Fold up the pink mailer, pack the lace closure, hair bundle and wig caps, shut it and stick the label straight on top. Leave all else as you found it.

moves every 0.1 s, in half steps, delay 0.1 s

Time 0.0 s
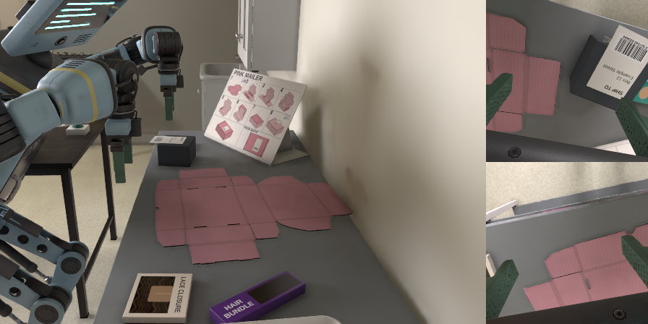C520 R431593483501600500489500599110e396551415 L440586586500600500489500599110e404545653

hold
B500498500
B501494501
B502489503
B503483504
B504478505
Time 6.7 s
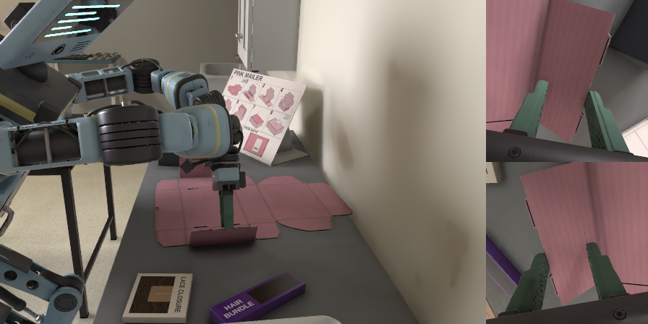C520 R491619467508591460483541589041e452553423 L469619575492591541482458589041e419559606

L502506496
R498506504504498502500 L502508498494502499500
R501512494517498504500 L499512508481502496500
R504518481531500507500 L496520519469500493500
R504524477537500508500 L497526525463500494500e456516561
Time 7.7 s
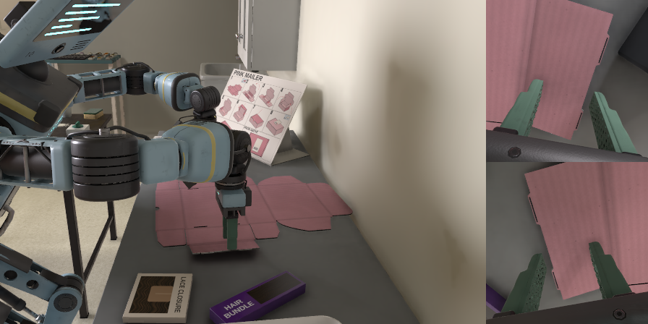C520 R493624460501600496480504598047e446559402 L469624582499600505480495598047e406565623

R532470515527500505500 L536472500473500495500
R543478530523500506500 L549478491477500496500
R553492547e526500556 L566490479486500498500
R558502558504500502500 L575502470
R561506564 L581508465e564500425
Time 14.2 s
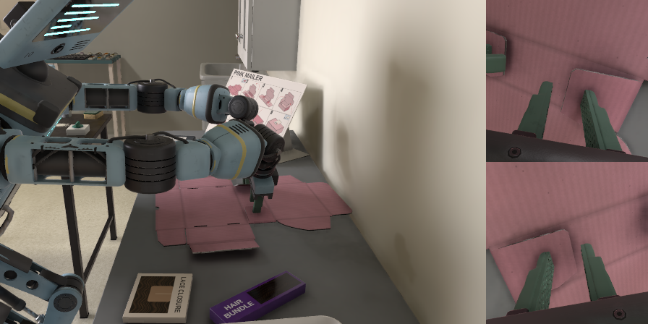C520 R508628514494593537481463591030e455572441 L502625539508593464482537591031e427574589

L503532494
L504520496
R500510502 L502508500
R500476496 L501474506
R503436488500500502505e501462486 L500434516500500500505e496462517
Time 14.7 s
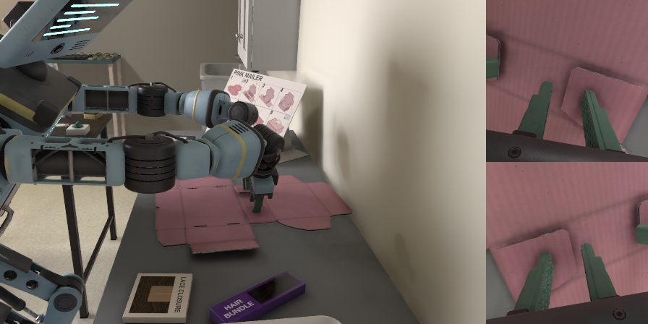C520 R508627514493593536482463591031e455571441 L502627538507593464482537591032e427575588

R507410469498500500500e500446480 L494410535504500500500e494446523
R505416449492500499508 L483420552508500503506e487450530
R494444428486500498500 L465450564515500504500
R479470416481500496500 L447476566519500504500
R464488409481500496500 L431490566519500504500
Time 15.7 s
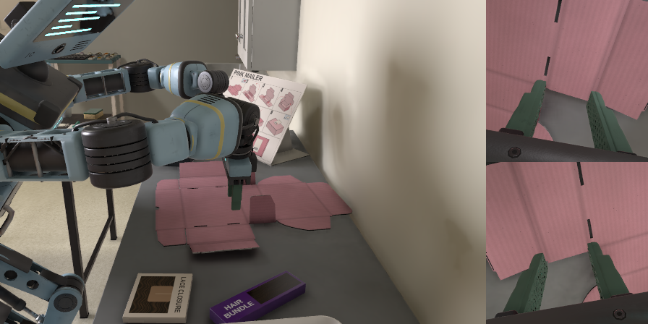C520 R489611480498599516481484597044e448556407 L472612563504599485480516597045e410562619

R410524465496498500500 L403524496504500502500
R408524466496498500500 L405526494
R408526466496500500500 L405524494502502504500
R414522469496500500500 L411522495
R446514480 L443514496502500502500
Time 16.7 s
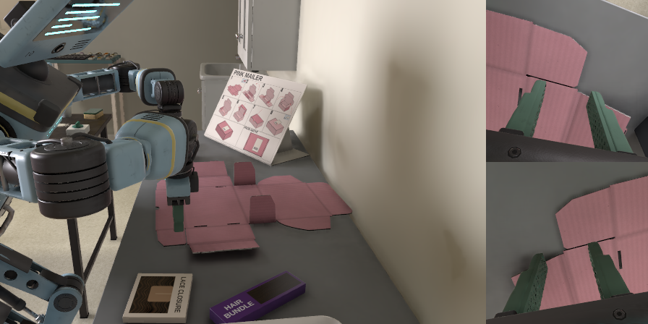C520 R463618470498599512480488597044e439558390 L444619562502599488480512597045e397565630

R487536507500502500500e505508506 L494536499500502500500e498508502
R475570515e507520509 L488570499e498524502
R481570514500502500500 L490570499500502500500e500528500
R493546509 L498548496
R498524502 L500524496
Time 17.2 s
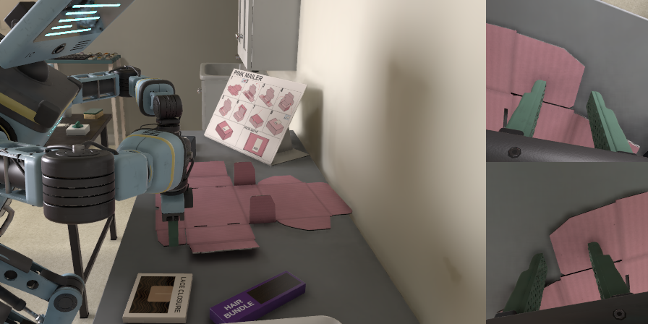C520 R460631473498599512482488598044e441562393 L443632561502599488482512598045e397570630

L500508498
hold
hold
R499502512 L503504488
R496500521 L504502477
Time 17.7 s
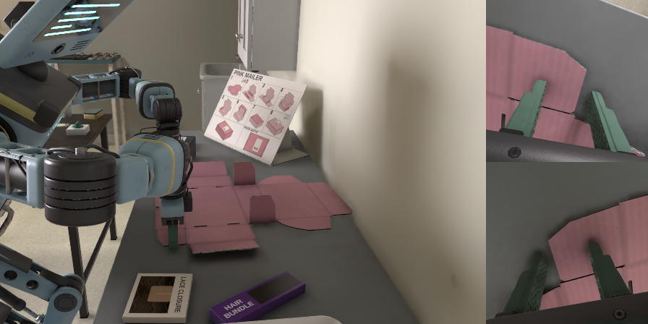C520 R459632473498599511482488598045e441563393 L443632561502599489482511598045e398570630

R496500523 L506500477
R498498514498500500500 L504498483500500500500
R499486512488500497500 L504486485510500503500
R500472516475500495500 L504472481525500503500
R498466520469498493500 L504466477531500505500
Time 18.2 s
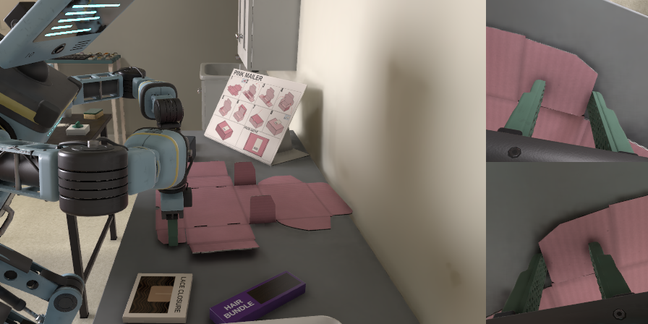C520 R459629475500600499482501598046e446560401 L444629558500600501481499598046e405567624

R497468525469498493500 L503468474531502507500
R495472529469500493500e525462584 L505472469531502507500
R495478529473500495500e519466584 L505478469527500505500
R496488523486498498500e510480553 L503488475514500502500
R498500514498498498500e504498518 Le509494487
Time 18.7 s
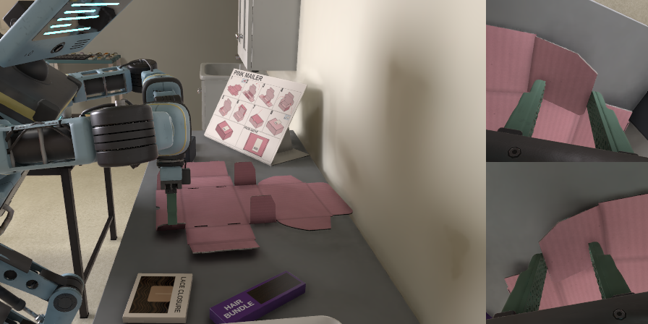C520 R458622479505596471483529594046e451551420 L444622554495595529482470594046e417560608

hold
hold
hold
R502516496521500504500 L498518502479500496500
R502526486535500508500 L497526512465500494500
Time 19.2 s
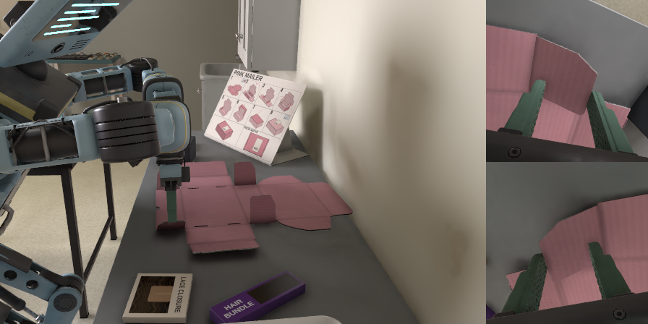C520 R458623478505597478483523596045e451551418 L444623555496597523482477596046e416560611

R504530479539500508500 L496530519461502494500
R504528479537500508506 L494528521461502494506
R502522486535500506500 L498524514465500494500
R502518496531500505509 L498518504469498493513
R499514510527500505500 L501514490473500495500
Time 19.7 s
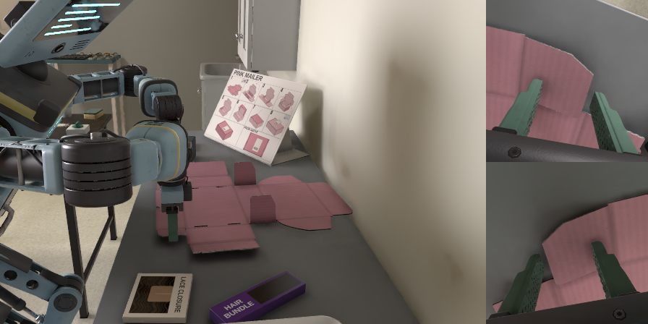C520 R459629475499600506482494598060e444561397 L443629558501600494482506598060e402568627

R496508521525500505500 L504510481477500496500
R496488523527500505500 L504506485486500498500
R496470519527500505500
R496460519525500503500e483496476
R496462521521500504500e488490483
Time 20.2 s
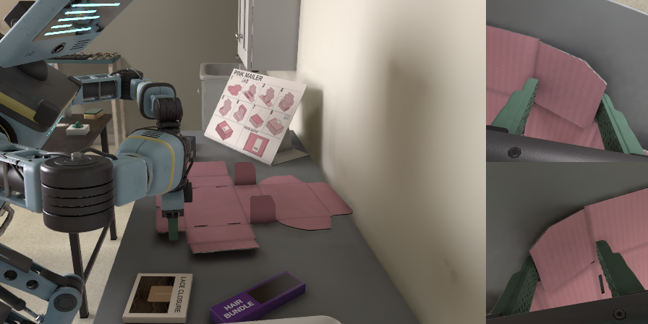C520 R458624480495596529482471594060e439564390 L444630556503599483482517597061e399571629

R495462531514500502500
R492462541508500503486
R491472551504500502500
R490486555502500500475
R490502557502500500500 L500500500
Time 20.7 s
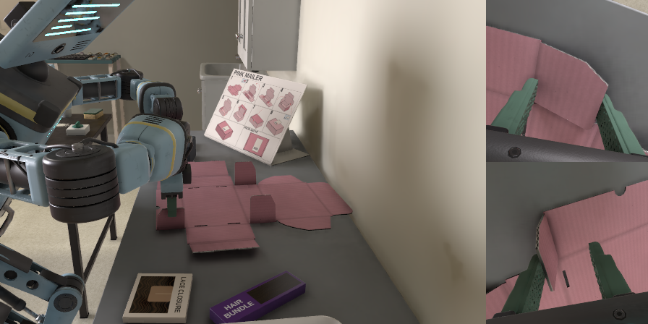C520 R456616491493593536483463591032e443561396 L444630556503599484482517597061e399571629

R490518555
R491530549
R492538541e521512542
R493540529e513510531 Le500494500
R496538519 L500498498498500500500
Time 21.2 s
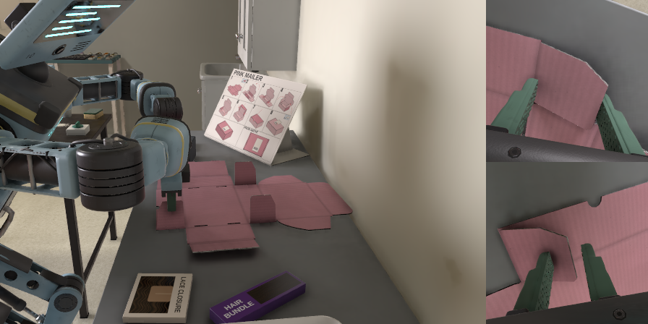C520 R454624503493593537483463591031e449564407 L444630556503599484482517597060e399571629

R497536510 L503482492488500497500
R499538506 L502472486479500496500
R500522504 L504462483477500494500
L504462479479500496500
L507462469484500498500
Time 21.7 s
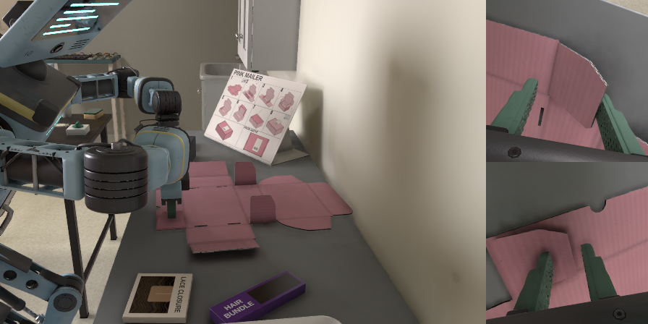C520 R454628505494593536483463591031e449566409 L444622551507594467483534593061e395570632

L510464459490500499486
L513472448e534486476
L514486444496500500475e541488467
L514502444
L512518446
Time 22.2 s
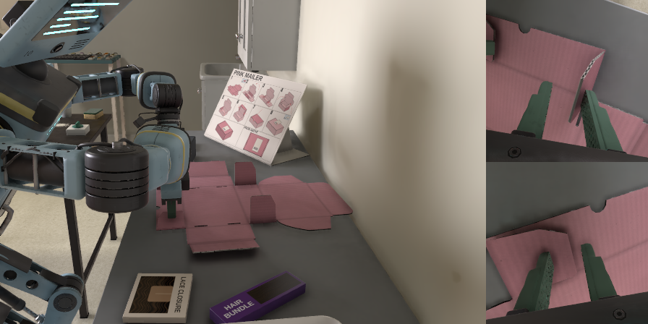C520 R454628505494593536483463591031e449566409 L447617538507593463483537591031e403568625

L511532451
L510540459
L507538473
L504534483
L503532490
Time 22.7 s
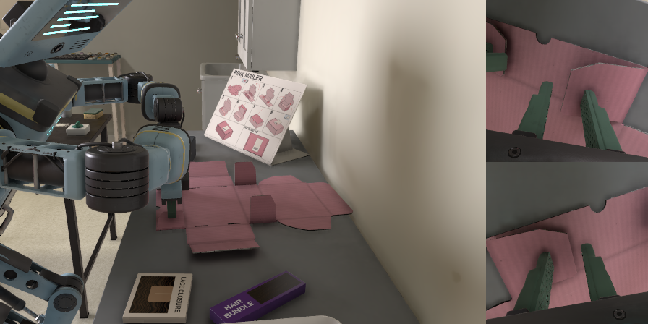C520 R454628505494593536483463591031e450566409 L449626529507593463483537591031e410573619

L503532494e505508493
L504520496e504500498
R500512502 L504508500e502502498
R502478498 L503472506e496490504
R503438488502500502504 L500434516500500500506e489466513
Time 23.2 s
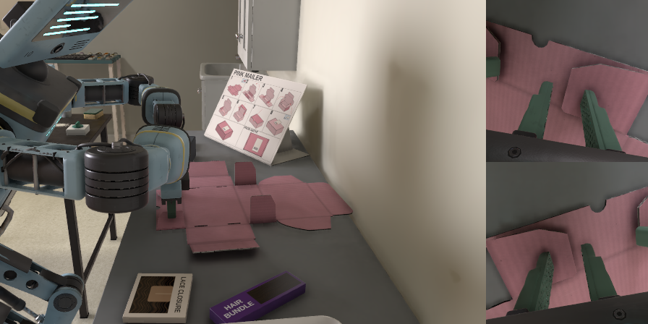C520 R454627504493593536483463591031e449565408 L449626529506593464482537591031e410573618

R507412469498500500500 L494412535504502500500
R507418453494496497512 L491420547510506499513
R507444455489476493500 L508448533514524499500
R506470465487454489510 L525472509516546496509
R506488477489442489500e501484512 L537488490515558494500
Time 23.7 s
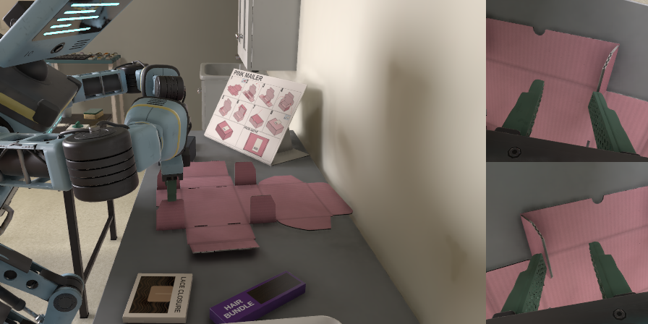C520 R455610495493596528466471589057e446557403 L450610537503596471500529596058e410563619

R502494486491440489509 L538496482513560493508
R501494490491440489500 L538500478511560493500
R501496490491440489508 L538500476511560493509
R503496492493440489500 L540498476511560493500e536488442
R503498492493440489509 L542498477511558493508
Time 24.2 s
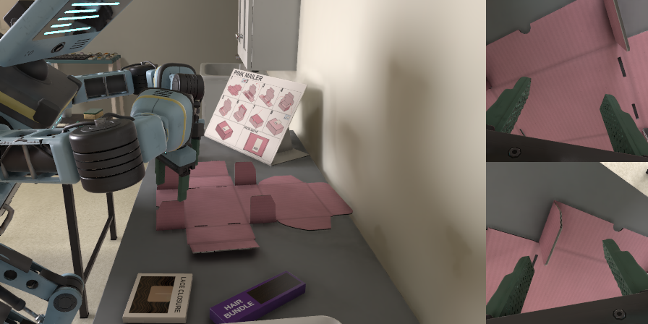C520 R456608491491598515421483559074e448555407 L461609531496598483553517583075e420562604

R503498492493440489500e503490512 L540498478511558493500
R503498492493440489509 L540496478511560491509
R505498491493440489500 L542496477511560491500
R505496493493440489508 L542496477511560491508e520488444
R503498494493440489500 L542498477511560493500e516486444
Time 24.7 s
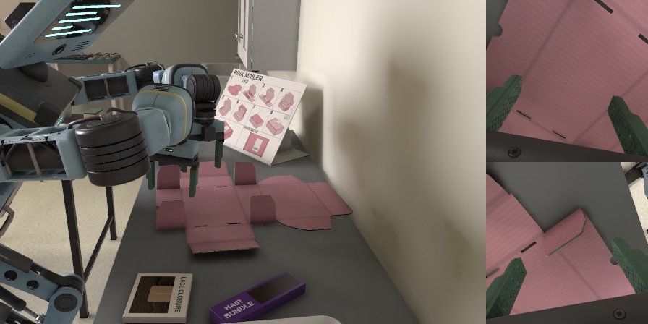C520 R457608489496600504400495508100e449554410 L472608525497600495590505544100e427560589

R503498494493444491500 L540498480511556493500e514486444
R504498496495466494500 L525498487508534495500e508492465
L508502495502512498500e503498490
Le502504500
L500498500
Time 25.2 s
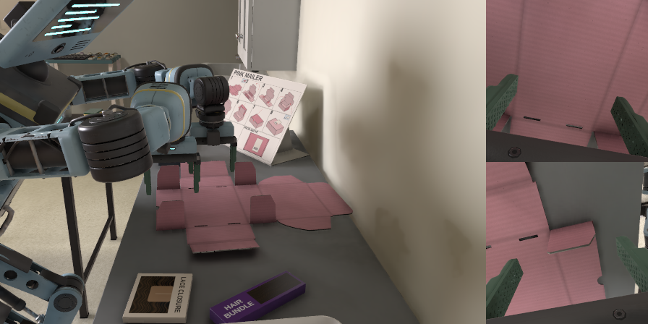C520 R458607488500600500402500482100e449553411 L477608522500600500598500518100e429558582

R500500500500500500500
hold
R500504500 L500508500
R500516498 L500540500
R500528498 L500576500
R502536498 L500594500
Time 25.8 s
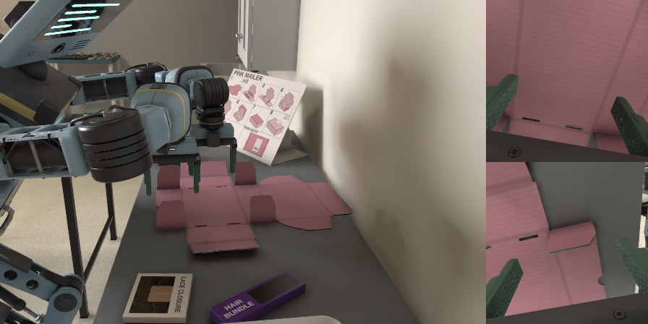C520 R457609488500600500402500482100e449555411 L477613522500600500598500519100e429563582

R502538500 L500592500e502544500
R500538500 L500572500
R500536500 L500548500
R500536500 L500538500
R502532500500500500495 L500534500
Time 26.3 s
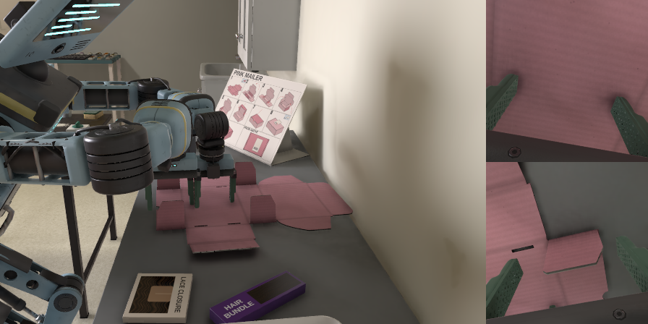C520 R458619488500600500402500482100e450560411 L477632522500600500598500519100e429571582

R514510502 L500534500
R529488507500500500488e501486506 L500534502502500500500
R535470508
R539464506500500500491
R543468507
